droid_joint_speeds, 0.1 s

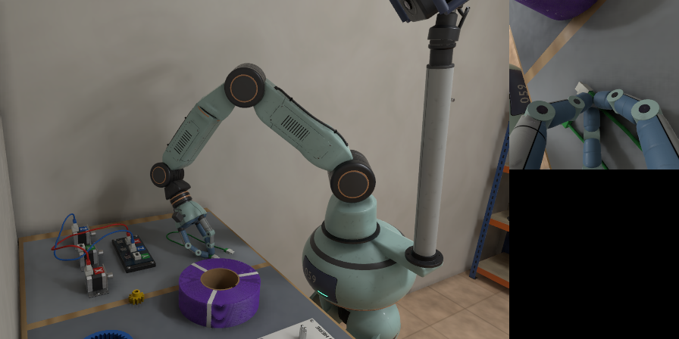R joints 36 39 101 26 73 11, 314 -153 14, -26 60 -75, 31 -68 -66, 5, tips 0 -11 147, 10 3 146, -10 3 146. Torso joints 202. Base. Camera 717 724 552, -50 -82 -29, -86 51 6

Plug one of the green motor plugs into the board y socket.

[0.01, 0.02, -0.02, 0.00, 0.00, 0.00, 1.00, 0.000, 0.017, 0.000, -0.015, -0.010, -0.001, 0.015, -0.010, -0.001, 0.000, 0.000, 0.000, 0.00]
